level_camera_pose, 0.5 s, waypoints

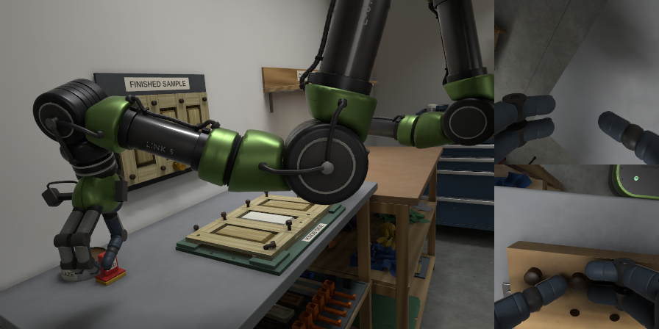R 291 308 1063, 2 100 6, -40 7 -91, 15, tips 0 -17 129, 12 16 130, -12 16 130. L -241 228 448, -3 93 -38, 8 38 92, 36, tips 0 27 129, 12 -26 130, -12 -26 131. Base. Camera 320, -2 19 98, 100 9 0
R573577516502600506460507409015t500500500i500500500m500500500 L440557362497593462508538592036t500500500i500500500m500500500 B500500500

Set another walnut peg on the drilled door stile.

R573577516502600506460507408007t500504501i500496501m500496501 Lt500501500
